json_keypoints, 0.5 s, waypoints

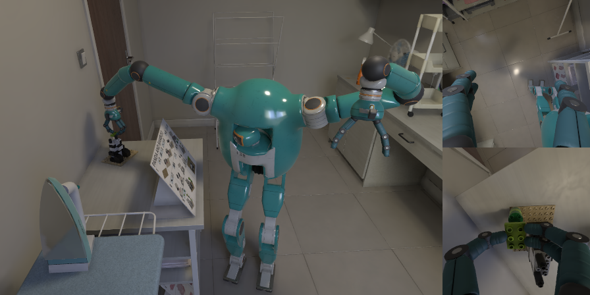R 8 -790 857, 1 2 -100, 3 100 2, 25, tips 0 -23 130, 12 20 130, -12 20 131. L 359 379 1152, 22 0 -97, 0 -100 0, 126, tips 0 75 145, 12 -74 147, -12 -74 147. Base. Camera 1262 224 1618, -83 -27 -49, -30 95 -1
{"right": {"points": [6.8, -792.3, 977.1, 7.6, -812.5, 856.7, 9.1, -767.5, 857.6], "thumb": [0.0, -22.6, 129.7], "index": [11.5, 19.6, 130.4], "middle": [-11.5, 19.5, 130.7]}, "left": {"points": [332.1, 378.7, 1269.0, 358.9, 305.7, 1152.0, 358.7, 451.8, 1152.1], "thumb": [0.0, 75.1, 145.4], "index": [11.5, -74.1, 146.5], "middle": [-11.5, -74.1, 146.5]}, "base": [0.0, 0.0, 0.000]}

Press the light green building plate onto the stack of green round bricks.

{"right": {"points": [6.6, -791.8, 952.2, 6.7, -805.0, 832.0, 7.8, -774.5, 832.5], "thumb": [0.0, -14.8, 126.1], "index": [11.5, 14.4, 128.5], "middle": [-11.5, 13.8, 128.9]}, "left": {"points": [332.3, 378.9, 1269.0, 359.0, 306.0, 1151.9, 358.8, 452.1, 1152.0]}}
